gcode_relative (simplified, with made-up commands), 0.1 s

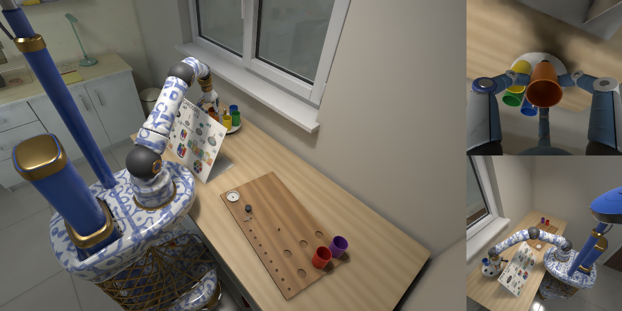R 572 346 889, 15 -3 -99, 15 99 -1, 49, tips 0 -33 138, 28 16 135, -28 16 135. Base. Camera -59 -617 1675, 45 55 -70, 78 -63 0

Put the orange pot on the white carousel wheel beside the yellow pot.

G91 G1 X0.0 Y0.0 Z-2.1 A0.0 B0.0 C0.0 S34.1
